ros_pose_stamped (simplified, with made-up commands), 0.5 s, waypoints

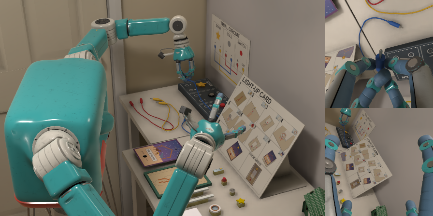R 438 -194 432, 32 94 -11, 94 -33 -12, 126, tips 0 -73 123, 72 0 123, 0 72 123, -72 0 123. L 413 539 196, 16 -26 -95, -63 71 -30, 0, tips 0 18 122, 13 0 124, 0 10 106, -9 0 122. Base. Camera 290 -1390 1159, 1 87 -50, 100 -2 -2
right_pose: {position: {x: 0.4378, y: -0.1940, z: 0.4321}, orientation: {x: -0.632, y: -0.397, z: -0.517, w: 0.419}}
right_gripper: {position: 0.1261}
right_thumb: {thumb_x: 0.0000, thumb_y: -0.0726, thumb_z: 0.1232}
right_index: {index_x: 0.0724, index_y: 0.0000, index_z: 0.1233}
right_middle: {middle_x: 0.0000, middle_y: 0.0724, middle_z: 0.1233}
right_ring: {ring_x: -0.0724, ring_y: 0.0000, ring_z: 0.1233}
left_pose: {position: {x: 0.4128, y: 0.5391, z: 0.1960}, orientation: {x: -0.347, y: 0.925, z: -0.150, w: 0.030}}
left_gripper: {position: 0.0000}
left_thumb: {thumb_x: 0.0000, thumb_y: 0.0180, thumb_z: 0.1222}
left_index: {index_x: 0.0131, index_y: 0.0000, index_z: 0.1245}
left_middle: {middle_x: 0.0000, middle_y: 0.0103, middle_z: 0.1058}
left_ring: {ring_x: -0.0089, ring_y: 0.0000, ring_z: 0.1219}
base: {forward: 0.0000, left: 0.0000, turn_left: 0.000}

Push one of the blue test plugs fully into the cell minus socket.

right_pose: {position: {x: 0.4377, y: -0.1941, z: 0.4321}, orientation: {x: -0.631, y: -0.397, z: -0.517, w: 0.419}}
left_pose: {position: {x: 0.3909, y: 0.6289, z: 0.1079}, orientation: {x: -0.109, y: 0.993, z: -0.017, w: 0.044}}
left_thumb: {thumb_x: 0.0000, thumb_y: 0.0150, thumb_z: 0.1209}
left_index: {index_x: 0.0109, index_y: 0.0000, index_z: 0.1238}
left_middle: {middle_x: 0.0000, middle_y: 0.0099, middle_z: 0.1060}
left_ring: {ring_x: -0.0073, ring_y: 0.0000, ring_z: 0.1211}
